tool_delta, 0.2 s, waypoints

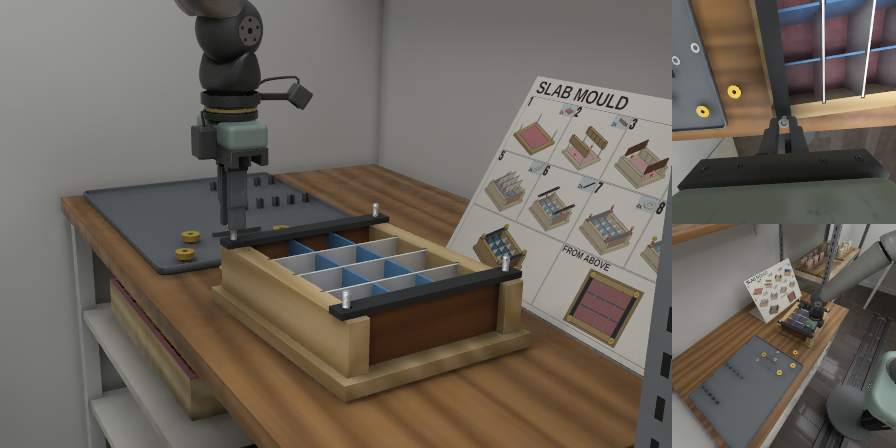R -121 283 973, 0 100 0, 49 0 -87, 14. Base. Camera 400, 0 29 96, 100 -2 0

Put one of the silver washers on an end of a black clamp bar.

R500500511500500500496 B500500500
